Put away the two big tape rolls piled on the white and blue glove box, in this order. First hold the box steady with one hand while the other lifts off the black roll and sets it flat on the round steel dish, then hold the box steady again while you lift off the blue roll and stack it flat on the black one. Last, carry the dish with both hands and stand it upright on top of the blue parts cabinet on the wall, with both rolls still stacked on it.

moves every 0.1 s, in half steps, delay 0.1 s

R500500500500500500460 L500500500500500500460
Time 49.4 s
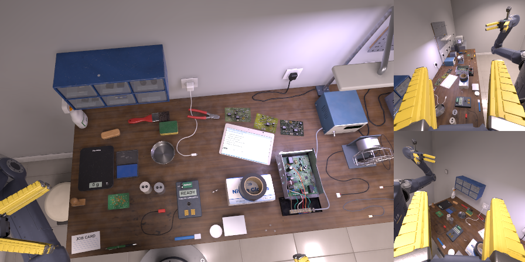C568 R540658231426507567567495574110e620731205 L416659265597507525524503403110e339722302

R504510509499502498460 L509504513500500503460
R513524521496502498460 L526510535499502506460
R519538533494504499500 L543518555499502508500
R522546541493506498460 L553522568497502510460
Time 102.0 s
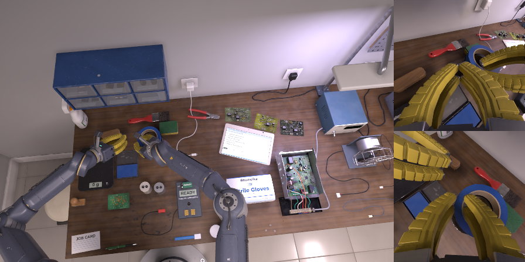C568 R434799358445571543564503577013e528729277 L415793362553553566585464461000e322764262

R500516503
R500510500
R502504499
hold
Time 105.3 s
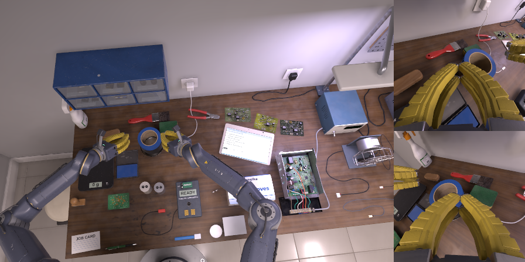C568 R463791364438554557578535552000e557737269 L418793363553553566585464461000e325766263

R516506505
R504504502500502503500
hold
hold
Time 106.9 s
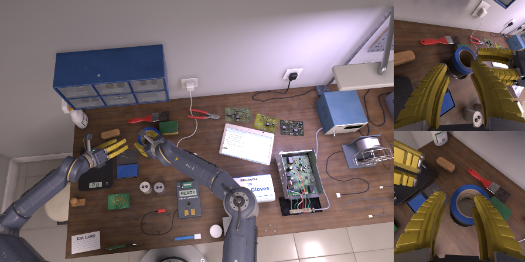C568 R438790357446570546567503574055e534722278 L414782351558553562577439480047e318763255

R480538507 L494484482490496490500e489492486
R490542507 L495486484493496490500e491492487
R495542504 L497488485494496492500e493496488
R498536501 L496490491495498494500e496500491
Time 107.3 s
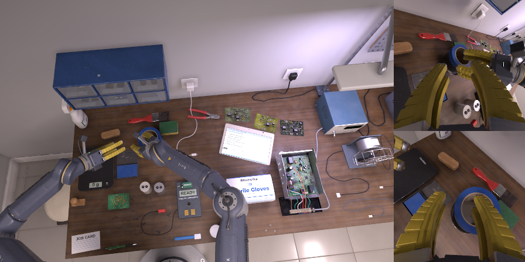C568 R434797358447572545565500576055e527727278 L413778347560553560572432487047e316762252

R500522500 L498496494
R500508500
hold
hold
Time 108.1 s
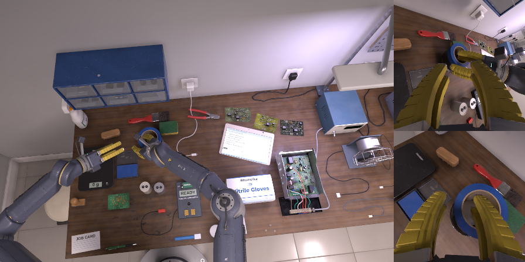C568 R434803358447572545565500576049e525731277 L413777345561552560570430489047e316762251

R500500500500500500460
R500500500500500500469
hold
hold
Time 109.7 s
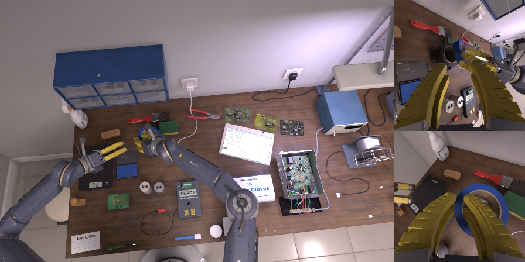C568 R436785357435564542574538556013e537728276 L417774343564551558562421501047e318766252

R517472493482518526500 L514488492491496492500
R516472491480518527500 L512490493493496490500
R517472493480518527500 L514490492493496490500
R517472493482518526500 L514490492491496492500
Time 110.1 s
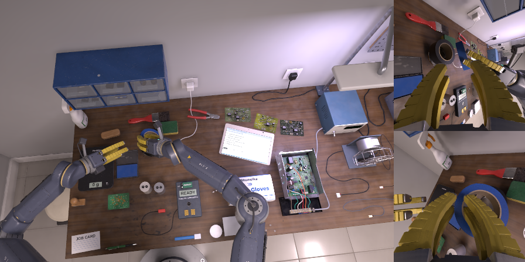C568 R440779355430557543571559538013e544731274 L420771341565550557556418507047e320768252

R514472492483518527500 L514488492490494490500
R517474493480518527500 L514490495492494489500
R516472491480518527500 L512490493493496490500
R517472493482518526500e531508487 L514490492491496492500
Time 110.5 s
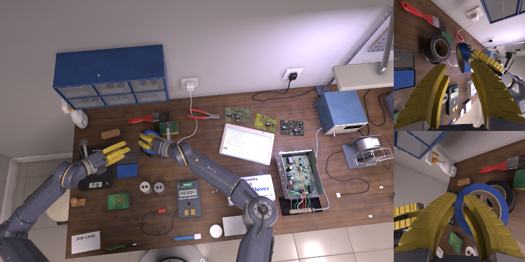C568 R443773354425549545562576519013e552734271 L423769340567549557550415515047e323771253

R514472492482518526500e528510487 L514488492491496492500
R515472494480518527500e527516485 L514490492490496490500
R517472493480518527500e525522484 L514490492492496489500
R517472493483518527500e524526482 L512490493493496490500
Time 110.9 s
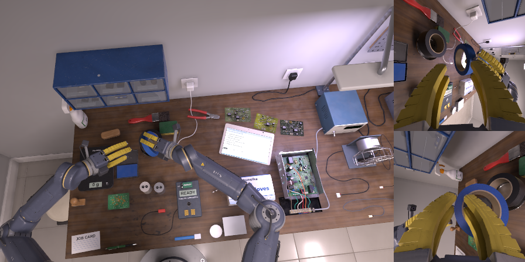C568 R447767352423541549547588500013e558736268 L426767338568548555543412522047e325774254

R516474491483518527500 L512490493491496492500
R517474493480518527500 L512490493491496492500
R517472493480518527500 L512492493494496492500
R515472494482518526500 L511492494494496492500
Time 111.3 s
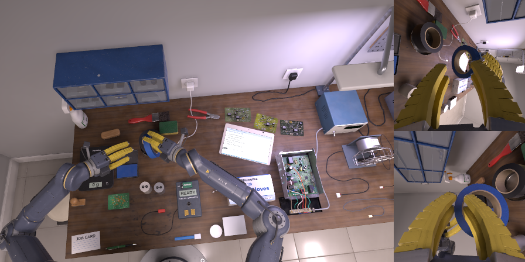C568 R450761350423533554527594481013e563743264 L429765337570546555536411529047e328776255

R515472494482518526500 L511492494494496492500
R515472494480518527500 L511492494494496495500
R517472493480518527500 L509492496494498495500
R517474493482518526500 L508492497495498494500
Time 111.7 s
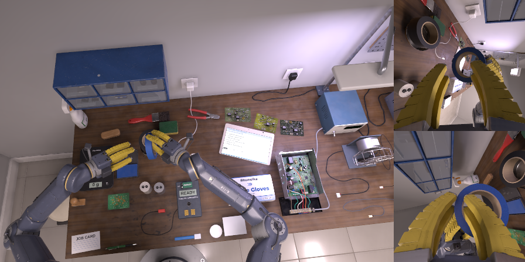C568 R454755349425527560505594465013e564754260 L431763335570545555531411533047e330779256

R515474494482518526500 L508494497495498494500
R512476493483516525500 L506496495496498495500
R512480496485514521500e489534486 L505496496496498495500
R509484496489512516500e490524490 L505496496498498497500
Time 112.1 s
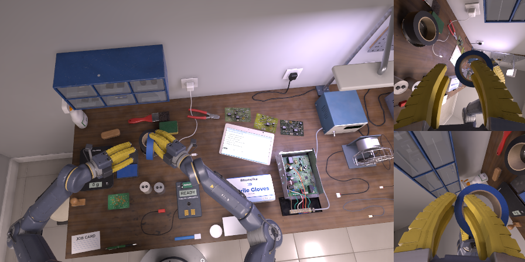C568 R457750348428522566486588455013e561764255 L432762335572544554527411536047e332780257

R506486495492510513500e491518492 L506496498498498497500
R503494498e494512495
Re496504498
hold
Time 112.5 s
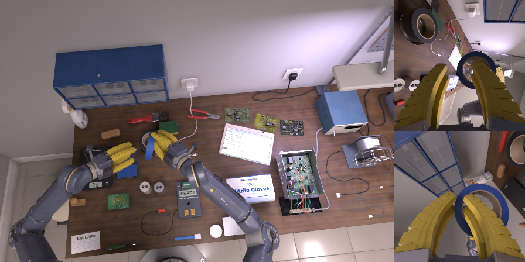C568 R458748347431520569475584451013e560768253 L433761334572543554525411538047e333782257

hold
L516508505
L536516511499500498500
L544520512e533520521
L540518510e531518519
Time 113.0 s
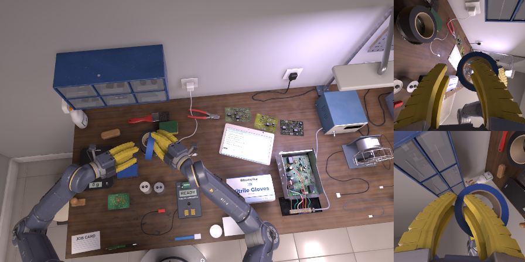C568 R458748347431520569475584451013e560768253 L437763336572543554524411538047e336783259

L535514507500498500500e529516516
L534512505
L531510502
L527508500
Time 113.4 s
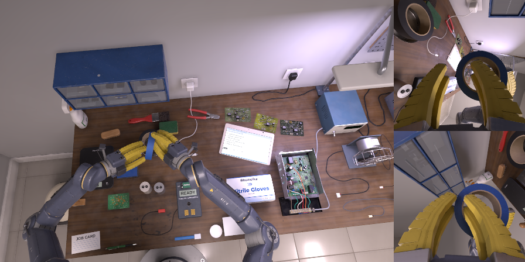C568 R458748347430520569475584451013e560768253 L445766337572543555524411539047e343787263

L517504500
hold
hold
hold
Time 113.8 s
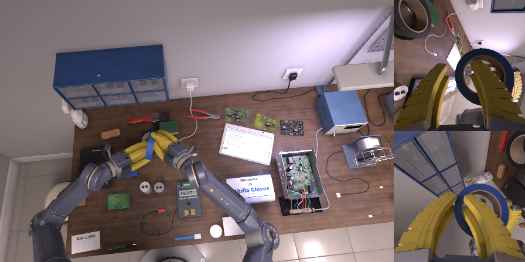C568 R458748347430520569475584451013e560768253 L448767337572543555524411539047e346789265

L500500500500500500460
L500500500500500500460
L500500500500500500460
hold
L500500500500500500463
hold
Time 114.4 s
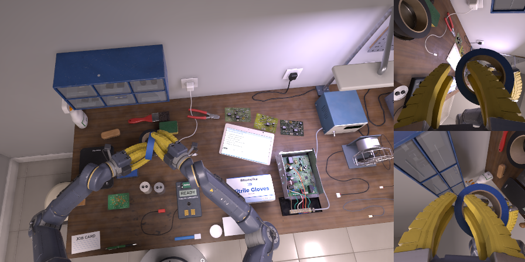C568 R458748347430520569475584451013e560768253 L448767337572543555524411539025e346789264

R500498500
R500498500498500501500
hold
hold
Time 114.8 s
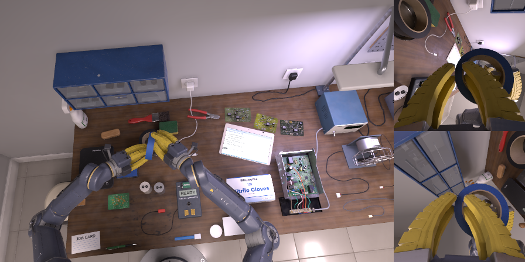C568 R458748347431520569475584451013e560768253 L448767337572543555524411539014e346789265

hold
hold
R500498500500500500533
hold
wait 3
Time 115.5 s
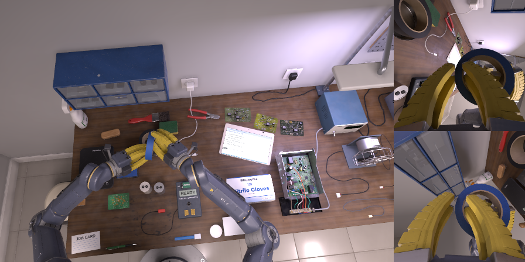C568 R458748347430520569475584451028e560768253 L449767337572543555524411539013e346789265

hold
R512502496
R533504488
R554508482 L498500501503502500500
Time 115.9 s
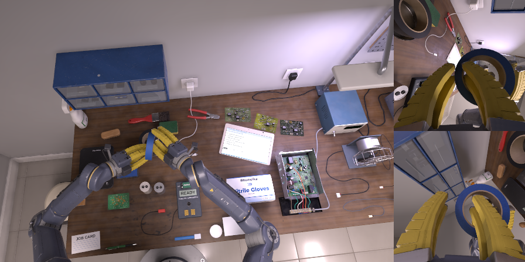C568 R459748347430520569475584451048e560768253 L448767337572543555524411539013e346789264

R567512480502498496500e562494466 L496504505504504505500
R560518483506494491500e564480473 L496508511506506508500
R544524495513492483500e554470482 L496510515508508514500
R526530505518488477500 L491512519510510517500
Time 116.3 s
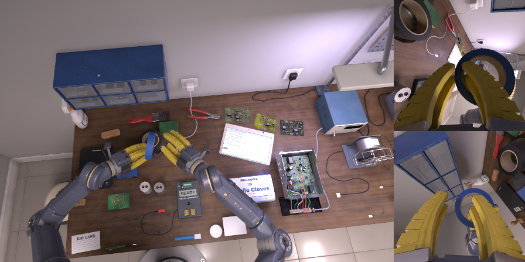C568 R472750343430521568479585452048e572767247 L448768339572544554527411536013e345787265

R517532510518486474500 L491514522513512521500
R517532513520486473500 L491516524515514524500
R514534512519488471500 L490518527516516525500
R512534513520488470500 L489520528517516527500
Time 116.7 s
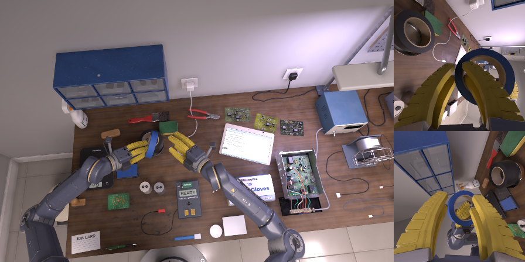C568 R476757345428524565499593464048e579759247 L446771343569550552544413525013e341780270

R511534512520486470500e516448515 L487520527517516527500
R514532512519486471500e516446515 L487518527517516527500
R514532512519486471500e511450514 L489518528516516525500
R512534513520486473500e505456516 L489518528516516525500
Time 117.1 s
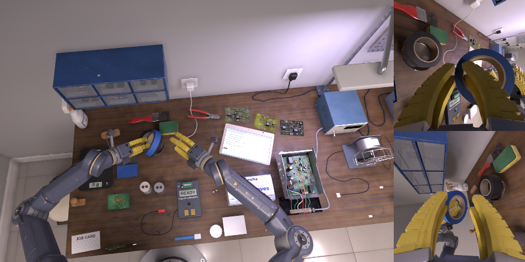C568 R479764347428530562522595479048e583749249 L444775349565557551562422507013e338772275

R508534514520486473500e499460518 L489520528517516527500
R502534516519488471500e491464522 L489518528517516527500
R496532518520488470500 L489518528515516527500
R487532519520486470500 L489518528515516527500
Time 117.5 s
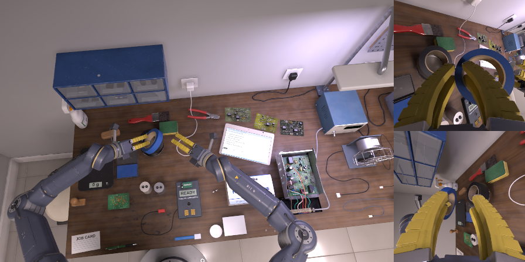C568 R481771350428535560542591496048e582741253 L442780355559563551576436490013e337766280

R484534522519486471500 L487518527517516527500
R482532523520488473500 L487520527517516527500
R481532521521488472500 L489518528517516527500
R479534523520486470500 L490518530516516525500
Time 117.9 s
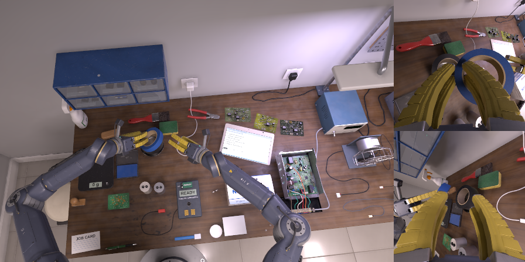C568 R477778355430541559559579515048e576737259 L439784361552568552585455473013e337761284

R481532524519486471500 L489518528516516525500
R481532524520488473500 L487518527517514527500
R482532523520488473500 L489518526517514527500
R484530522518488474500e461486524 L491516524515514524500
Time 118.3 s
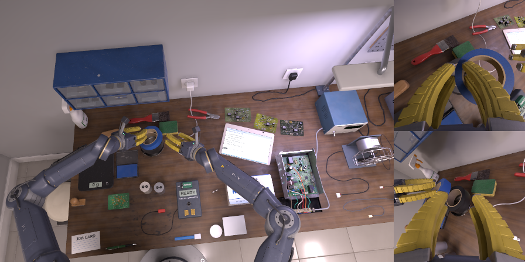C568 R473785360433546559571562532048e569735264 L436788367544571555588477459013e339758288

R484526519515490477500 L492514523513514521500
R486522515513492481500 L491510519510510517500
R489518513511494484500 L493510515509508513500
R494512509507496490500 L497506510506506508500
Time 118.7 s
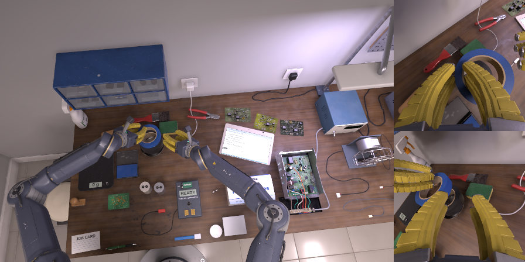C568 R469791364437550559578544545048e561733268 L435791372538572558586495449013e340757290

L498502504
hold
hold
hold
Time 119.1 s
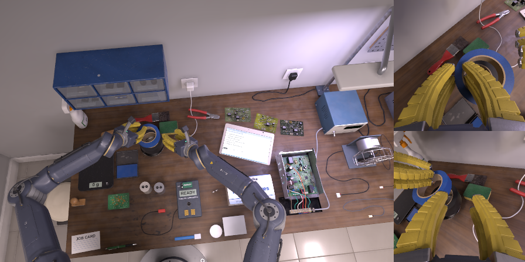C568 R469793365438551560579539548048e559733269 L434792374537572559585500447013e341757291

R498500501500500500460 L501516502501500502500
R496500501500500500460 L501532502502500503500
R494500499500500500460 L503536500502500503500
R494500499500500500460 L502530499502500503500
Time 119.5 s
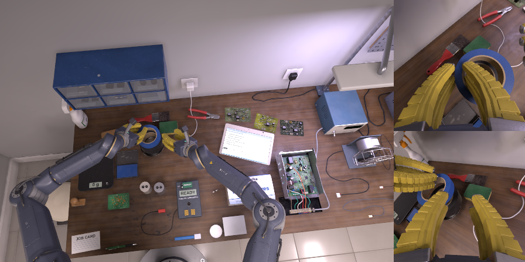C568 R468793365438551560579539548041e559733269 L434796374536572559584502447013e341758290

R496500501500500500464 L502522499
R496500501 L500516500
R497500500 L500512500
R497500500 L500512500
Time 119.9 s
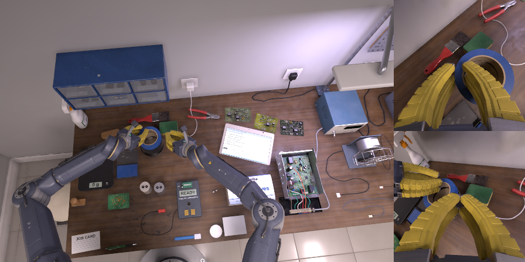C568 R467793365438551560579539548000e558733269 L434801374535572560584503447013e342761289

L500508500
hold
hold
L500500500500500500540
hold
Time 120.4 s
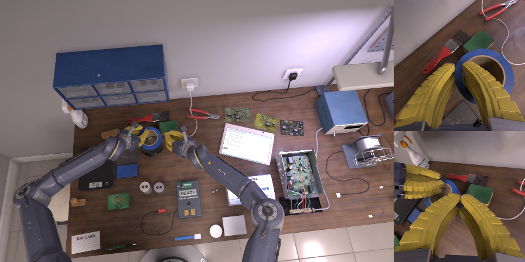C568 R467793365438551560579539548000e558733269 L434802374535572560584503447013e343762289

hold
hold
hold
hold
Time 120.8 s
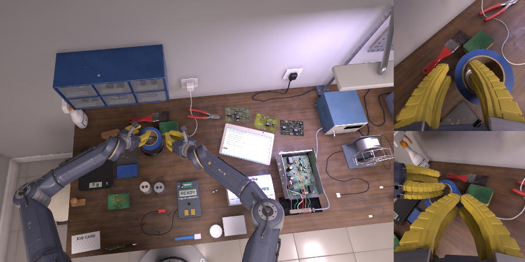C568 R467793365438551560579539548000e558733269 L434802374535572560584503447045e343762289

L499496498
L498478497
L498454494
L497434492
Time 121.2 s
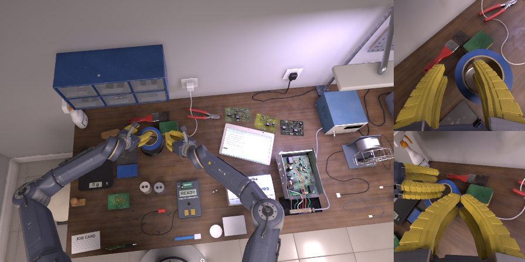C568 R467793365438551560579539548000e558733269 L434800373535572560584503447055e342761289

L494430492
L496454495
hold
hold
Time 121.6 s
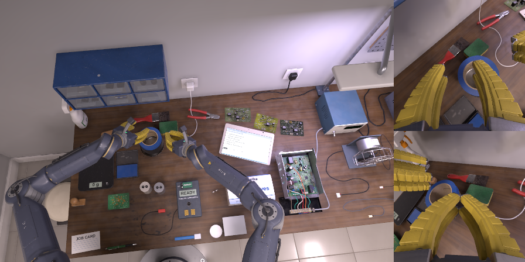C568 R467793365438551560579539548000e558733269 L433788372535572560585503447055e340755291

hold
L490500493500496493460
L478500487500494483460
L467500482499492476460e454494457
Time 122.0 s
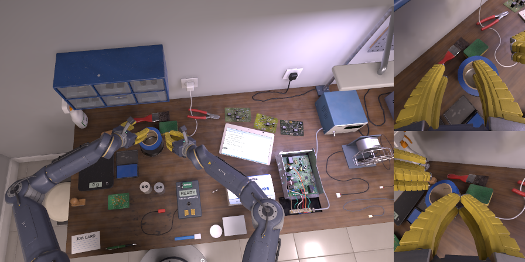C568 R467793365438551560579539548000e558733269 L433788372536571560585502447055e339755290

L465502479499490471500
L463508477499488468460
L465512479498488467460
L467516482499490471500
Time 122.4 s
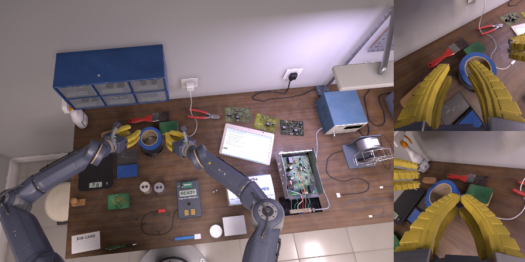C568 R467793365438551560579539548000e558733269 L426788367545563563587484454029e329754280

L474516485499492476500
L479516488500494480500
L483512490498494484500
L491508494498496491500
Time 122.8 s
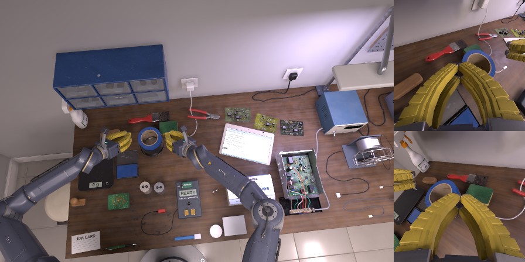C568 R467793365438551560579539548000e558733269 L420792364552555566585467460000e322756270

hold
hold
hold
R495524504 L505524504
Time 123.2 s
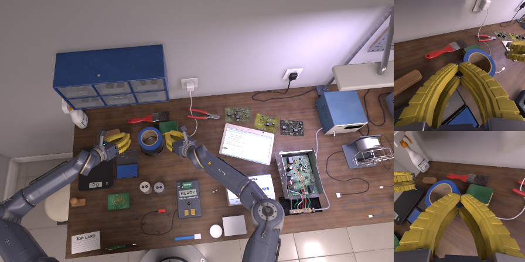C568 R467793365438551560579539548000e558733269 L418793363553553566585463461000e321757268

R489550508 L510548510
R486566511 L511564512e524542499
R488564511e466558495 L512564509e524540499
R490562507 L512564506e524540495
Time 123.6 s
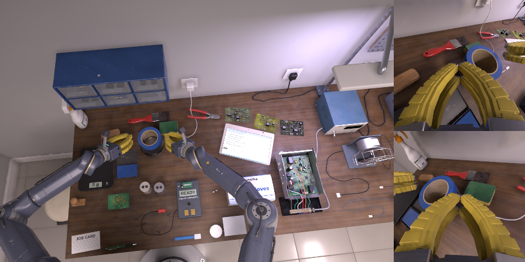C568 R465801366438551560578539548000e553738270 L420801365553553566585463461000e325762268

R491558504 L509558506
R492552503 L507554500
R496550501 L507548500
R493540500 L507538500
